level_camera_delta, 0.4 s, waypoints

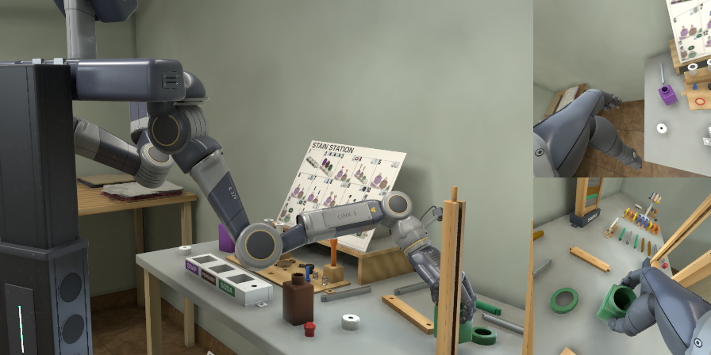R 379 471 1133, 21 98 5, 48 -6 -88, 51, tips 15 13 124, 23 79 125, 6 79 125, -10 40 62, -21 40 56. L -300 236 1802, 0 100 0, -45 0 -89, 96, tips 15 12 123, 21 -106 124, 4 -106 125, -13 -107 122, -28 -104 102. Base. Camera 564, 0 17 99, 100 0 0

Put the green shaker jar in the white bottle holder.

R439489573489439505485t501518497i499491499m500491498r500501497l500500497 L500500500500500500500 B500500500
